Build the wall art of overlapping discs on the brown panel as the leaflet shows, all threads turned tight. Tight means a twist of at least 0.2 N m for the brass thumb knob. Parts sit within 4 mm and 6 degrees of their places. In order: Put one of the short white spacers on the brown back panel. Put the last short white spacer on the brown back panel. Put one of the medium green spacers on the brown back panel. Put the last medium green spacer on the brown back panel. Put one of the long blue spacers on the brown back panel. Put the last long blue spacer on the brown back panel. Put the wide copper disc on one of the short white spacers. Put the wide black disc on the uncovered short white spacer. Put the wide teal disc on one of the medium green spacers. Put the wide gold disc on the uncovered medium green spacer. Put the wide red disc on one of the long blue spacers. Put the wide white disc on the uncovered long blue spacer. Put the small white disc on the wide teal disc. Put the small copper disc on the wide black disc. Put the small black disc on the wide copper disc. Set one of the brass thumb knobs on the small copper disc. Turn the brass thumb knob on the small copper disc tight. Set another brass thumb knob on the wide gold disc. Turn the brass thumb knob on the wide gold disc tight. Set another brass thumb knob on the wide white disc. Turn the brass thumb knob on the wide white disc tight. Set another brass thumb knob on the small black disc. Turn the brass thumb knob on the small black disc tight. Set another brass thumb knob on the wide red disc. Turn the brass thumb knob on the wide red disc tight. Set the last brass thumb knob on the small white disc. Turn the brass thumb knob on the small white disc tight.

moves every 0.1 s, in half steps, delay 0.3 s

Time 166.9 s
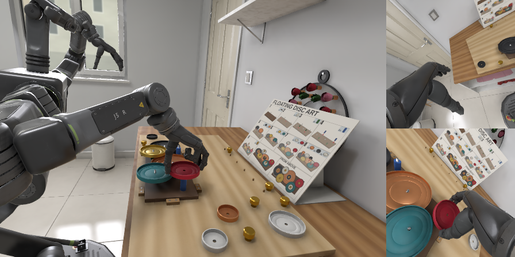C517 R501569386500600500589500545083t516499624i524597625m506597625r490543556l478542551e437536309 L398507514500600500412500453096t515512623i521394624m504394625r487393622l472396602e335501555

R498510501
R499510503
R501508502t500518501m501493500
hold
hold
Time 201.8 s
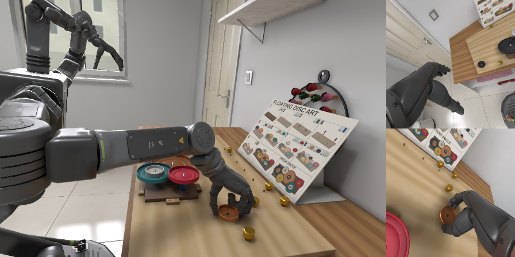C517 R531587365500600500599500513049t515514624i524578625m506579625r490540559l479540553e445533313 L398507514500600500412500453096t515512623i521394624m504394625r487393622l472396602e335502555

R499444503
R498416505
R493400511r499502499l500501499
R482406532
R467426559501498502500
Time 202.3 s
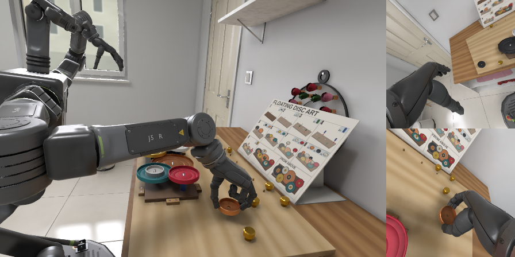C517 R531580365500600500599500513049t515514624i524578625m506579625r490542556l478541552e445533313 L398507514500600500412500453096t515512623i521394624m504394625r487393622l472396602e335502555

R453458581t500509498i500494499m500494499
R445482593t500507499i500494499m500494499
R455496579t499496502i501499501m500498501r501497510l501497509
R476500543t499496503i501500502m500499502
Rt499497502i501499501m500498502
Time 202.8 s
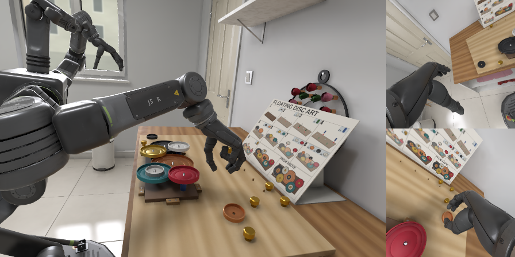C517 R524562377500600500599500514023t516530622i523568624m506570624r489543556l478542551e448529315 L398507514500600500412500453096t515512623i521394624m504394625r487393622l472396602e335502555

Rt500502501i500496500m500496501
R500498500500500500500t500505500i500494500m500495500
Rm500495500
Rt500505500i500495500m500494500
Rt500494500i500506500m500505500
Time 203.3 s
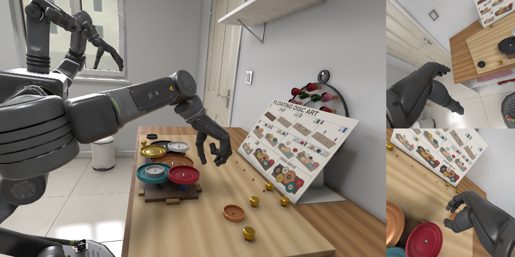C517 R519562385500600500599500514021t515529624i524564625m506565626r490540566l479539560e450526317 L398507514500600500412500453096t515512623i521394624m504394625r487393622l472396602e335502555

R500496500t500487500i500513500m500512500
R500494500t500482500i500518500m500518500
Rt500481500i500518500m500518500
R499494503t500484500i500516500m500516500
Ri500510500
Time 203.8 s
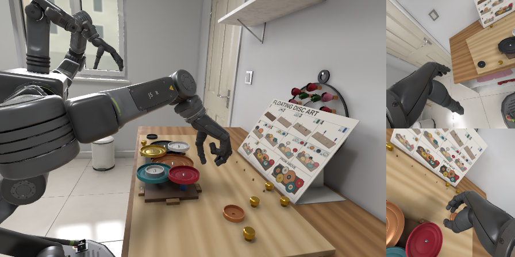C517 R519562385500600500599500514030t515524624i524569626m506569626r490540566l479539560e450526318 L398507514500600500412500453096t515512623i521394624m504394625r487393622l472396602e335502555

hold
R500498500
hold
hold
hold
R507480491
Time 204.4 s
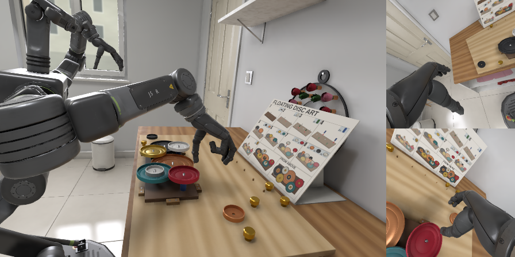C517 R519561385500600500599500514068t515506624i524588626m506588626r490540566l479539560e451526318 L398507514500600500412500453096t515512623i521394624m504394625r487393622l472396602e335502555

R519464476
R539468449
R554490427
R560522420
R553552431
R538580452
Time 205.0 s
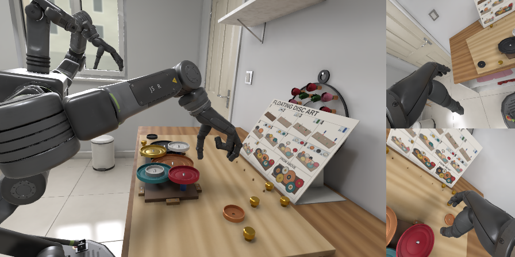C517 R523556380500600500599500514068t515505624i524588626m506588626r490540566l479539560e450526317 L398507514500600500412500453096t515512623i521394624m504394625r487393622l472396602e335502555

R520592473499502498500
R507582489
R501558497
R501532502
R499514503
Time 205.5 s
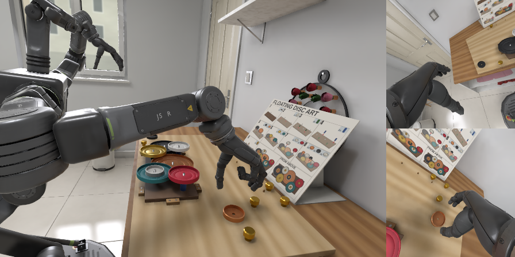C517 R535571365500600500599500513068t515505624i524588626m506588626r490540566l479539560e448530315 L398507514500600500412500453096t515512623i521394624m504394625r487393622l472396602e335502555

hold
hold
hold
R499514503
R500530504
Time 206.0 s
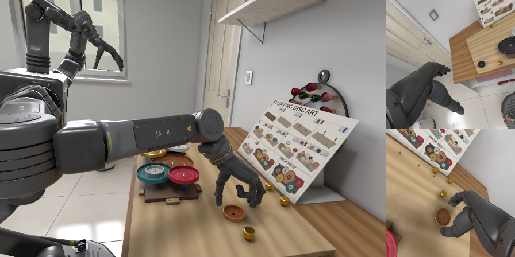C517 R535579364500600500599500513068t515505624i524588626m506588626r490540566l479539560e447532315 L398507514500600500412500453096t515512623i521394624m504394625r487393622l472396602e335502555

R499534503
R501526502
R500516500
R501508502
hold
hold
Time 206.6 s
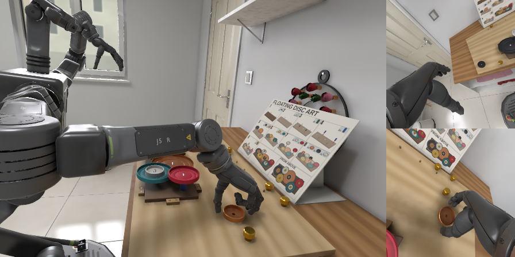C517 R535586365500600500599500513068t515505624i524588626m506588626r490540566l479539560e447532315 L398507514500600500412500453096t515512623i521394624m504394625r487393622l472396602e335502555

hold
Rt500505500i500496500m500495500
hold
Rt500505500m500495500
Rt500504500i500496500m500495500
Rt500504500i500496500m500495500
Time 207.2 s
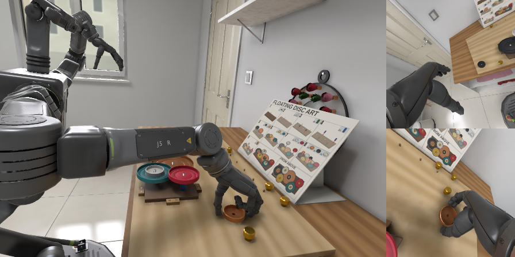C517 R535587365500600500599500513064t515508625i524586626m506586626r490540566l479539560e448532315 L398507514500600500412500453096t515512623i521394624m504394625r487393622l472396602e335502555

Rt500504500i500495500m500495500
Rt500504500i500495500m500494500
Rt500499500i500495500m500499500
Rt500502499i500499499m500499499
Rt500509499i499498499m500497498r500500499l500500499
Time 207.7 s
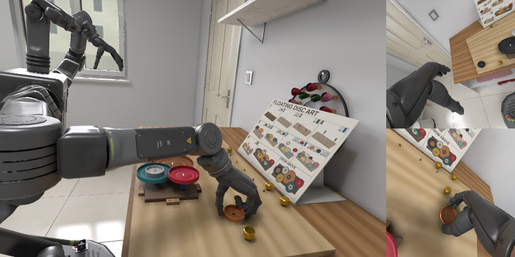C517 R535587365500600500599500513052t515512625i524579626m506579626r490540566l479539560e448532315 L398507514500600500412500453096t515512623i521394624m504394625r487393622l472396602e335502555

Rt501516498i499496499m500494498r500500497l500500497
Rt501516499i499494500m500493499l501500497
Ri499492500m500492499r500500497
Rm500491498r500500497l501501498
Rt500514498m500491498l500500498
Rr500500497l500500498
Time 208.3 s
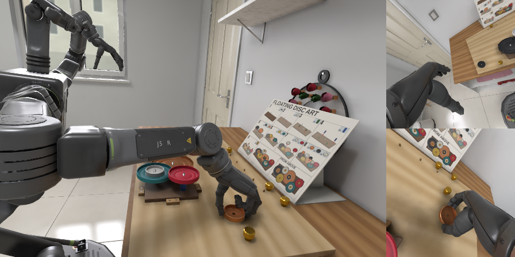C517 R535587365500600500599500513050t515514624i524579625m506579625r491540563l479539557e448532315 L398507514500600500412500453096t515512623i521394624m504394625r487393622l472396602e335502555

Ri500493499r499500497l500500498
hold
Rr500501498l500501498
R498494501
R498472501
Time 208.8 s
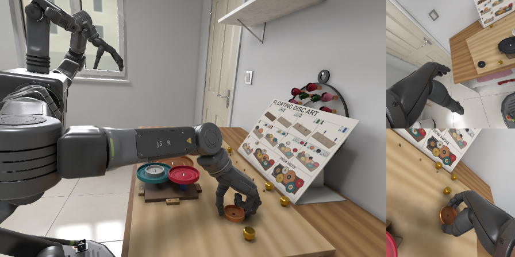C517 R535587365500600500599500513050t515514624i524578626m506578625r490540559l479540554e448532315 L398507514500600500412500453096t515512623i521394624m504394625r487393622l472396602e335502555

R499444503t501515498r499501499l500501498
R500414504
R493400511
R478406534r500502499
R463426561e513478512
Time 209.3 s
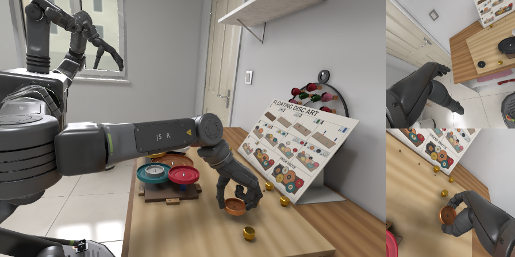C517 R535580365500600500599500513049t515513624i524578626m506578625r490541557l478541551e447532315 L398507514500600500412500453096t515512623i521394624m504394625r487393622l472396602e335502555

R451458580500498500500e516474513 Le497498499
R444482591
R440498597
R439498600501498502500
R439498600
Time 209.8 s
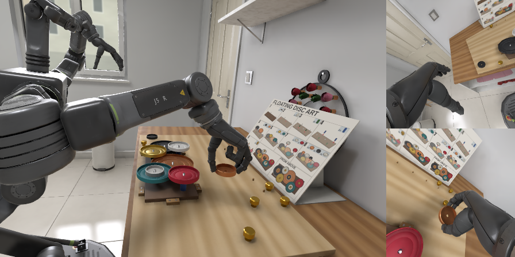C517 R527562378501600500599499513049t515514624i524578626m506578625r490543556l478542551e449527317 L398507514500600500412500453096t515512623i521394624m504394625r487393622l472396602e334501555

R438498598e537462542
R440498597e540456549
R439498595500498500500e541454557
R440498597
R440500597
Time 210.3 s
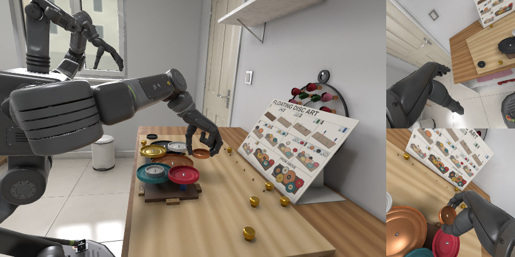C517 R512562402500600500599500514049t515514624i524578626m506578625r490543556l478542551e457521324 L398507514500600500412500453096t515512623i521394624m504394625r487393622l472396602e335501555

R440500597501498502500
R439500595e537454593
R439498595
R439498595
R439500595500498500500
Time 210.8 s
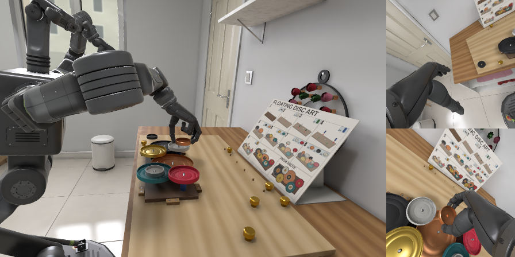C517 R496562427500600500599500516049t515514624i524578626m506578625r490543556l478542551e468510342 L398507514500600500412500453096t515512623i521394624m504394625r487393622l472396602e335501555

R442504592e514468612
R450526578
R462548559
R478558532
R493548509
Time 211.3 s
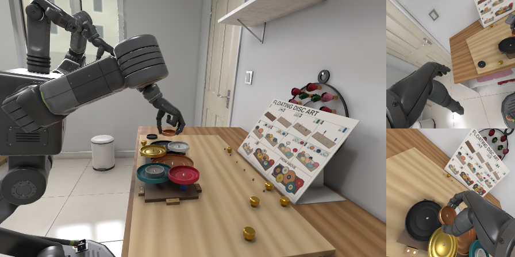C517 R481563452500600500599500516049t515514624i524578626m506578625r490543556l478542551e475500369 L398507515500600500412500453096t515512623i521394624m504394625r487393622l472396602e335501555

R500532496
R500516496
hold
hold
hold
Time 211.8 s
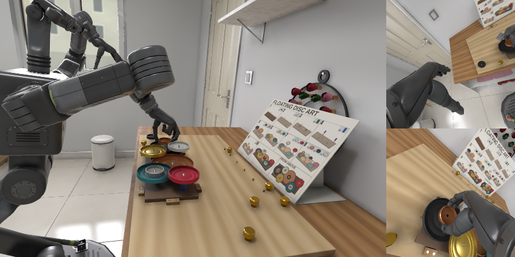C517 R477575458500600500599500516049t515514624i524578626m506578625r490543556l478542551e477504382 L398507515500600500412500453096t515512623i521394624m504394625r487393622l472396602e335501555

hold
Rt502515498i499493499m500493499
hold
hold
R500498494
hold
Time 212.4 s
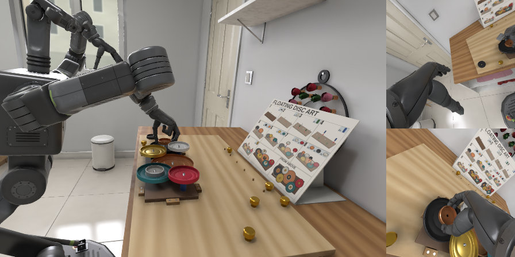C517 R477575458500600500599500517049t515514624i524578626m506578625r490543556l478542551e478504382 L398507515500600500412500453096t515512623i521394624m504394625r487393622l472396602e335501555

hold
hold
R499504498
R499508498
hold
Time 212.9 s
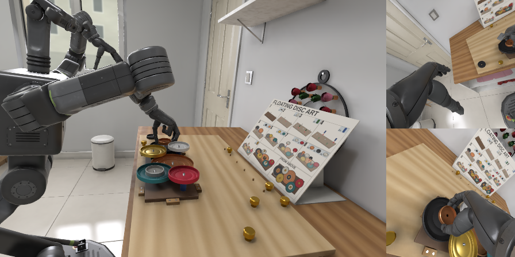C517 R477575457500600500599500517049t516514624i524578626m506578626r490543556l478542551e478504381 L398507515500600500412500453096t515512623i521394624m504394625r487393622l472396602e335501555

hold
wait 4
R501500497
R501504497
R499508498
R499510498
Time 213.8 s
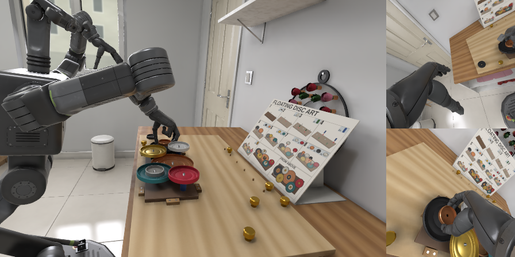C517 R477576457500600500599500517049t516514624i524578626m506578626r490543556l478542551e478505381 L398507515500600500412500453096t515512623i521394624m504394625r487393622l472396602e335501555

R499510498t500515498
R499510498
R499510498
R499508498e501500502
Re499496503
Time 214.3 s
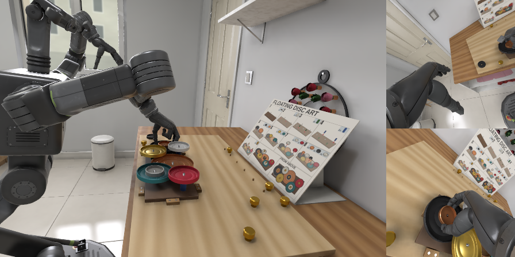C517 R477579457500600500599500516049t516514624i524578626m506578626r490543556l478542551e478506382 L398507515500600500412500453096t515512623i521394624m504394625r487393622l472396602e335501555

hold
hold
hold
Rt500511499i499495499m500495499
Rt500503500i500499500m500498500
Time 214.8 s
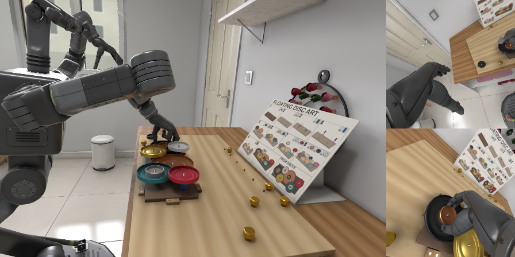C517 R477580457500600500599500517049t516514624i524578625m506578626r490543556l478542551e478506382 L398507515500600500412500453096t515512623i521394624m504394625r487393622l472396602e335501555

R501498497t500499500i500501500m500501500
Rt500499500i500501500m500502500
Rt500498500i500502500m500502500
Rt500498500i500503500m500503500
Rt500494500i500506500m500507500r500499502l500499501
Rt500495500i500506500m500507500r500497503l500499503
Rt500497500r500496505l501498506
Rr500499506
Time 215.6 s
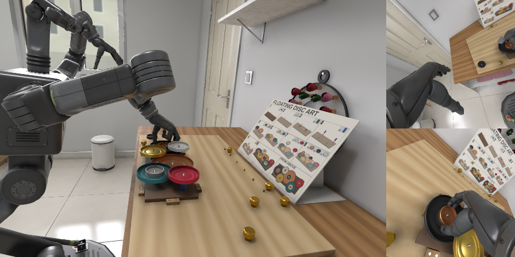C517 R477580457500600500599500517056t515510625i524582625m506581626r490543556l478542551e478506382 L398507515500600500412500453096t515512623i521394624m504394625r487393622l472396602e335501555

Rr500500505l500499502
R499494498r500500502l500500502
R500486500r500500502
R497470503r500500502
R490458514500496500500l500500502
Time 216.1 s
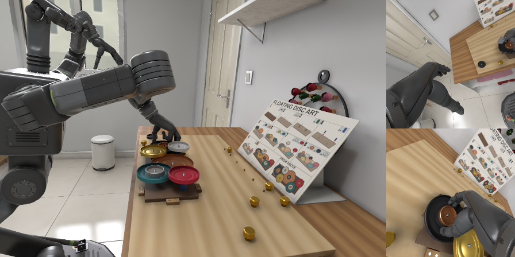C517 R477580457500600500599500517066t515506625i524587625m506587626r490540563l478539556e478506382 L398507515500600500412500453096t515512623i521394624m504394625r487393622l472396602e335501555

R476464545500486500500r500500502
R463478573500476500500r500500501e492484558
R457490586500468500500l501500501e490490570
R456494589500464500500e491500567
R457498584501464502500e489504564
